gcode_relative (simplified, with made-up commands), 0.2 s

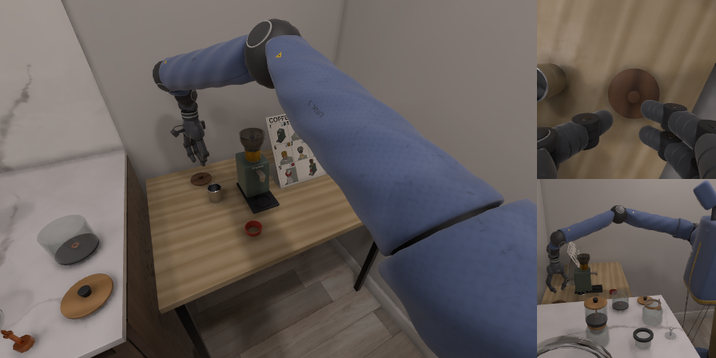R 1006 6 117, -1 0 -100, 91 42 -1, 29, tips 0 -26 176, 15 25 178, -15 25 178. Base. Head -17 37. Camera 141 -27 634, 76 -24 -61, -30 -96 0

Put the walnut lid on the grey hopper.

G91 G1 X6.7 Y8.9 Z-34.9 A0.0 B0.0 C0.0 S28.7
